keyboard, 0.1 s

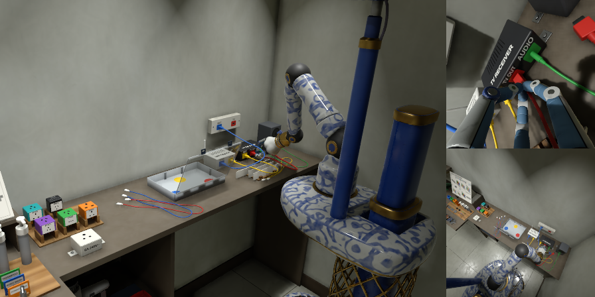R 211 715 1816, -56 60 57, 45 80 -40, 1, tips 0 -3 144, 8 8 147, -6 9 149. Base. Camera 1556, 2 36 93, 100 -5 0

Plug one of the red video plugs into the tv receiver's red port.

> d4 f1 s4 x1
